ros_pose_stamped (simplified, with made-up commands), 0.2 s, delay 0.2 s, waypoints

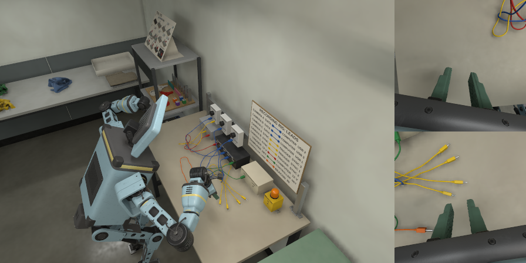R 452 -368 141, 40 -9 -91, -14 -99 4, 25. L 383 380 146, 33 -9 -94, -25 -97 0, 31. Base. Camera 17 -1162 1310, 31 71 -63, 90 -43 -4
right_pose: {position: {x: 0.4521, y: -0.3678, z: 0.1413}, orientation: {x: 0.976, y: -0.064, z: 0.208, w: 0.035}}
right_gripper: {position: 0.0251}
left_pose: {position: {x: 0.3834, y: 0.3800, z: 0.1460}, orientation: {x: 0.977, y: -0.127, z: 0.172, w: 0.022}}
left_gripper: {position: 0.0307}
base: {forward: 0.0000, left: 0.0000, turn_left: 0.000}

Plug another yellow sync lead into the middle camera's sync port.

right_pose: {position: {x: 0.4651, y: -0.3665, z: 0.1352}, orientation: {x: 0.964, y: -0.139, z: 0.218, w: 0.058}}
left_pose: {position: {x: 0.3836, y: 0.3800, z: 0.1459}, orientation: {x: 0.977, y: -0.124, z: 0.173, w: 0.023}}
base: {forward: 0.0000, left: -0.0003, turn_left: 0.000}
